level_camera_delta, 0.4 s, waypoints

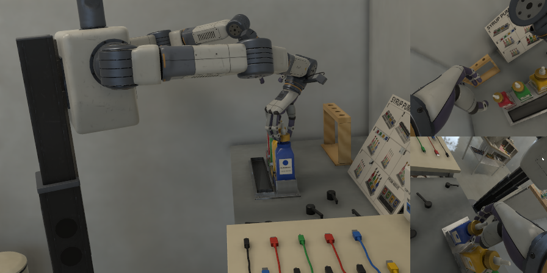R 209 398 1428, 0 100 0, -86 0 -51, 34, tips 13 22 125, 24 71 126, 7 70 125, -10 40 66, -21 39 59. L 216 263 1697, 0 100 0, -100 0 3, 49, tips 16 -15 124, 24 -79 125, 6 -79 126, -10 -41 66, -21 -39 60. Base. Camera 587, -2 26 97, 100 9 0

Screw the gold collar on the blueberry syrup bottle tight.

R500500499500596500481t504527492i498485496m499489496r500500495l500500497 L501501500502500500499t500500500i500500500m499500500r500500499l500500500 B500500500
